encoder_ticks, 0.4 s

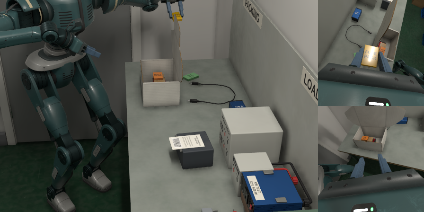R joints 88 74 -84 133 -67 42 -25, 370 -110 272, 21 79 -58, 97 -25 0, 40. L joints -11 66 47 127 -85 89 -5, 374 366 307, 58 -36 -73, -53 -85 0, 41. Torso joints 356. Base. Camera 1736 -1142 1013, -60 62 -50, 72 70 0
3053,2885,1097,3557,1285,2525,1769,40,1927,2802,2585,3495,1085,3059,1988,41,356,0,0,2048

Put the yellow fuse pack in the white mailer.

3054,2885,1097,3557,1284,2525,1770,40,1926,2809,2467,3612,1101,2975,1985,39,356,0,0,2048
